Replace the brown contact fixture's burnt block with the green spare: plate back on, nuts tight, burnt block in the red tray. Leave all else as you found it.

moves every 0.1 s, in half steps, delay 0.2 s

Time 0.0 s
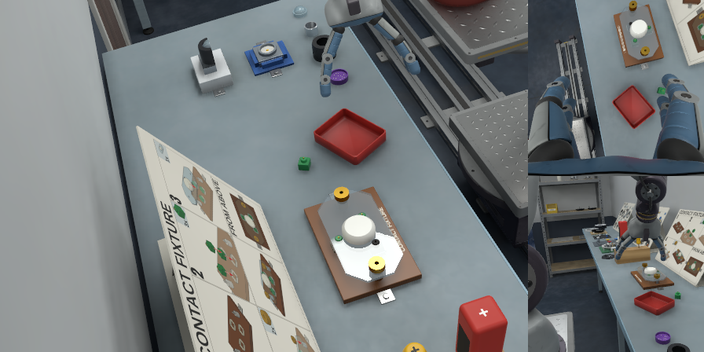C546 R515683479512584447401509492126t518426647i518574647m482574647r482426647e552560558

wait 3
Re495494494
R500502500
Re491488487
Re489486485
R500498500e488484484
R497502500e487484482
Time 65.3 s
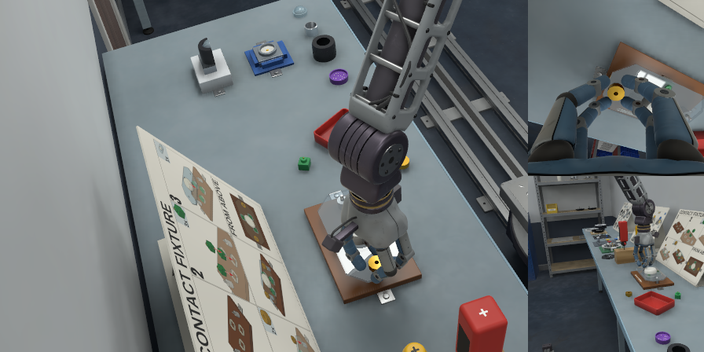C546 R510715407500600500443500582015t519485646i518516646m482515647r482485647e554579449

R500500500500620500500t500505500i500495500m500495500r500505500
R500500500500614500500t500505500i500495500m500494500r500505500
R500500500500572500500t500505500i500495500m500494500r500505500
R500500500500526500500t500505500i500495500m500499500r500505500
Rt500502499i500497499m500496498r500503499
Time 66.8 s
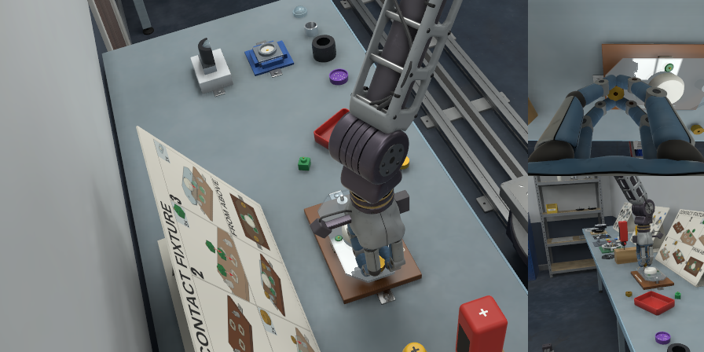C546 R510715408500600500459500591000t519495646i518507646m482505647r482494647e554579449

R500500500500378500500
R500500500499378498500i500486493
R500500500499380498500
R500500500500380500500
R500500500500378500500
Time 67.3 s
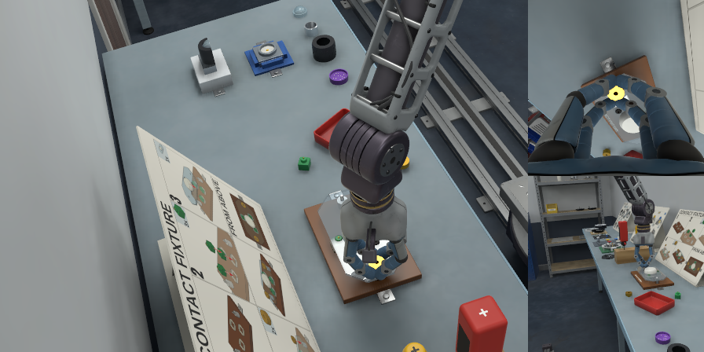C546 R510715407500600500400500503000t519495646i518507647m482505647r482494647e554579449

R500500500500378500500
R500500500500378500500
R500500500500378500500
R500500500500378500500
R500500500500380500500
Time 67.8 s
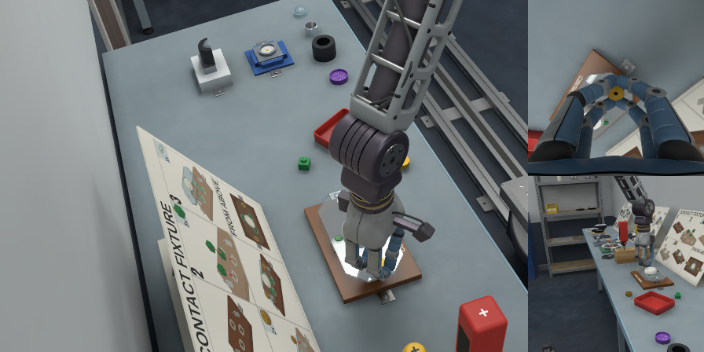C546 R510715407500600500454500411000t519495646i518507647m482505647r482494647e554579449

R500500500500380500500
R500500500499378498500
R500500500500378500500
R498500501500378500500
R500498500500378500500
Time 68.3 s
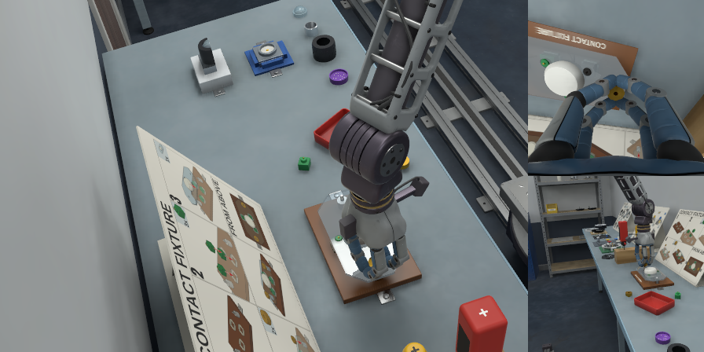C546 R510715407500600500560500420000t519495646i518507647m482505647r482494647e554579449

R498500501500380500500
R500500500500380500500
R500500500500386500500t499508496m500486493
R500500500500426500500t499504497i500491495m500491495r500509495
R498500501500470500500t499496499i500501498m500502498r500499498
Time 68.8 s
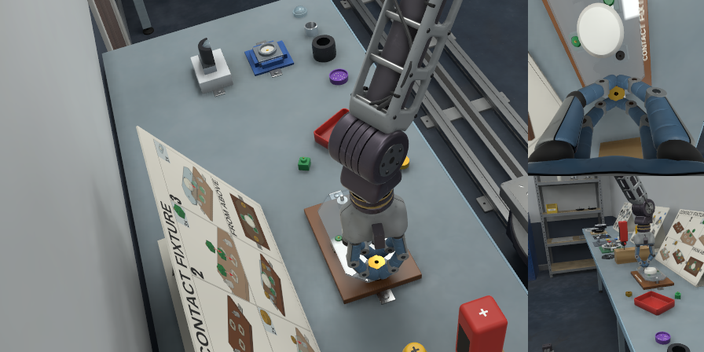C546 R510715407500600500598500518000t519496646i518507647m482505647r482494647e554579449

Rt500491500i500508500m500509499r500492499
Rt500491501i500508501m500509500r500492500
Ri500507501m500509501r500493501
Rm500505501
R502500499500508500500m500502500
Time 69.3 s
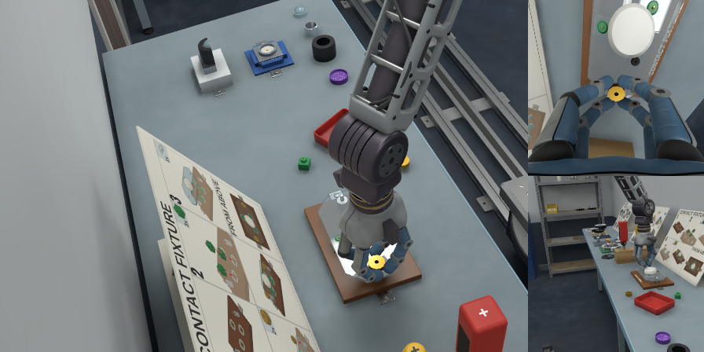C546 R510715407500600500587500550008t519488646i518512646m482511646r482488646e554579449

R502500499500550500500
R500500500500596500500m500499500
R500500500500618500500
R500500500500620500500
R500500500500620500500
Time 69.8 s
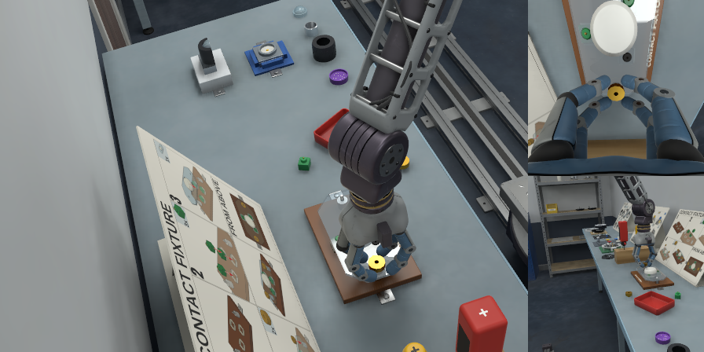C546 R510715407500600500599500516014t519485647i518515646m482515646r482485647e554579449

R500500500500622500500
R500500500500622500500
R500500500500622500500
R500500500502622499500
R500500500502620499500
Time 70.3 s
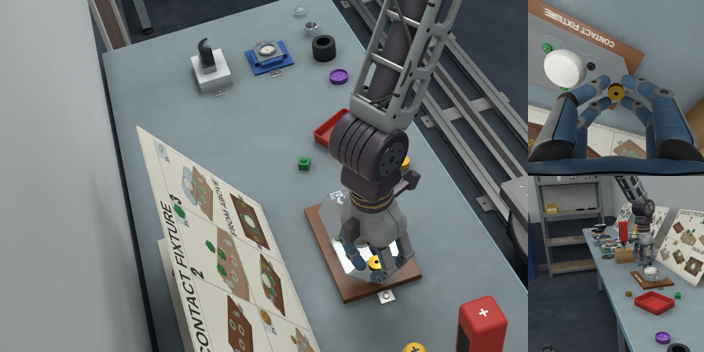C546 R510715407500600500558500418014t519485647i518515646m482515646r482485647e554579449

R500500500500620500500
R500500500500622500500
R500500500500622500500
R500500500500622500500
R500498500500622500500
